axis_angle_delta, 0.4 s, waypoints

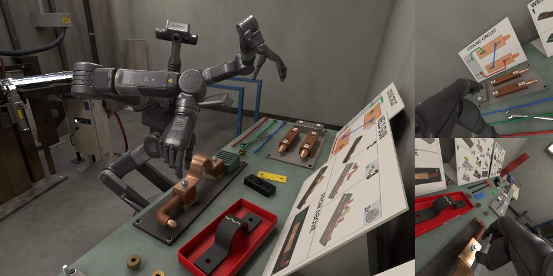R 333 -600 112, 0 0 -100, -7 -100 0, 16, tips 15 25 124, 15 69 126, 7 43 73, -10 40 64, -21 39 59. L 502 -44 267, 0 0 -100, -100 0 0, 96, tips 15 12 123, 21 -106 124, 4 -106 125, -13 -107 122, -28 -104 102. Base. Camera 538 -1095 437, -25 88 -40, 96 28 1

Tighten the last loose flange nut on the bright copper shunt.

right position: 0.0 0.0 0.4; rotation: -0.12 0.98 0.16 0.1; gripper: 1.6; thumb: 0.0 0.0 0.0; index: 0.0 0.0 -0.1; middle: 0.0 0.1 0.1; ring: 0.0 0.0 0.1; little: 0.0 0.0 0.0
left position: 0.0 0.0 0.0
base: 0.0 0.0 0.0
